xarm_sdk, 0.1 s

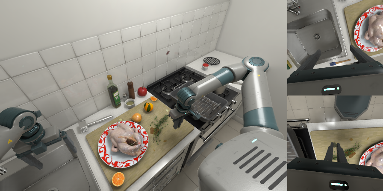R 439 -228 101, 8 0 -100, 6 100 0, 14. L 527 377 220, 0 0 -100, -3 -100 0, 126. Base. Camera 111 161 788, 66 -35 -67, -50 -86 -4
right.set_servo_cartesian([438.9, -227.8, 100.8, 179.7, 4.6, 176.5])
right.set_gripper_position(95)
left.set_servo_cartesian([527.5, 376.7, 220.2, -179.8, 0.1, -1.7])
left.set_gripper_position(835)
base.move(0.0, 0.0, 0.0)

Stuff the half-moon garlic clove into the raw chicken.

right.set_servo_cartesian([449.1, -166.6, 128.0, 179.1, 7.6, 183.9])
right.set_gripper_position(72)
left.set_servo_cartesian([527.1, 376.5, 220.4, -179.8, 0.0, -1.7])
